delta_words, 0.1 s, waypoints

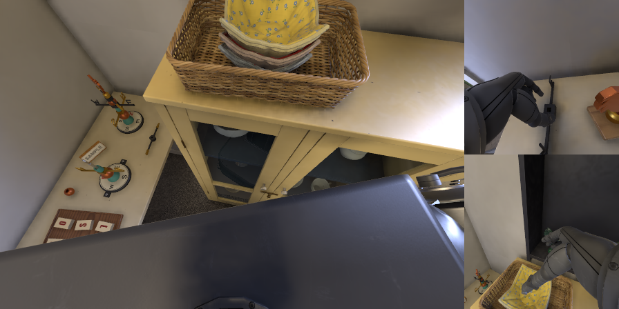R 121 -61 313, -64 74 20, 12 -16 98, 81, tips 13 -10 103, 18 89 104, 3 90 105, -11 90 102, -24 88 86. L -553 708 -339, -31 95 -10, -32 0 95, 27, tips 13 -12 104, 13 -66 105, 6 -37 62, -8 -34 56, -18 -33 49. Base. Camera 754, 0 91 42, 100 0 0

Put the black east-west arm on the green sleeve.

R away 1 tipaway 0 L down 27 near 2 close 1t500500500i500501500m500500499r500500498l500500500 B500500500
